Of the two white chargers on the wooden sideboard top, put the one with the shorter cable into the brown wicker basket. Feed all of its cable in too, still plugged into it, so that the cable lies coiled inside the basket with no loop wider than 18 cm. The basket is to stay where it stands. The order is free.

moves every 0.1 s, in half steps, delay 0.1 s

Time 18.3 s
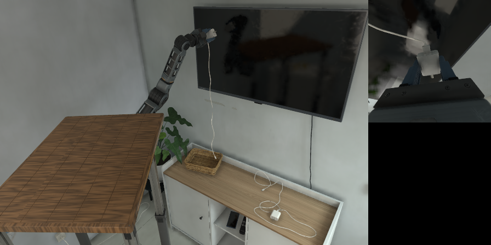C530 R532589659575499566463417542047e444667623

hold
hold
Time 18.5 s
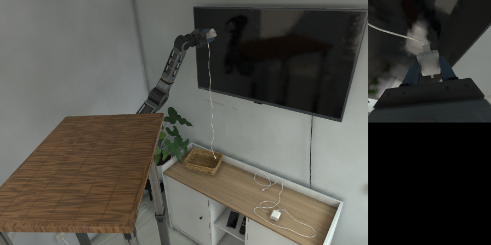C530 R532589659575499566463417542047e444667623

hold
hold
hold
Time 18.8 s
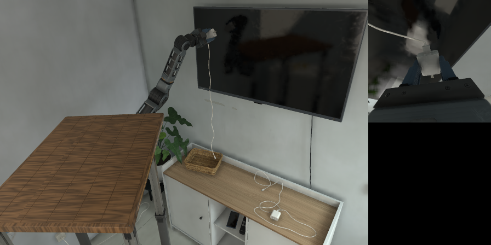C530 R532589659575499566463417542047e444667623

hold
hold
R498510497497500502500
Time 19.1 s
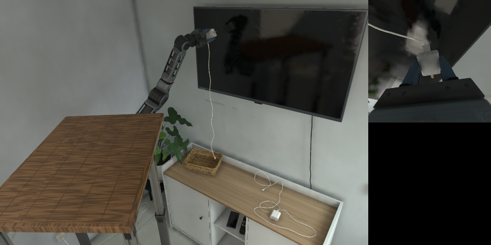C530 R532589659575499566463417542047e444667623

R499524498494500506500
R500538500493500508500
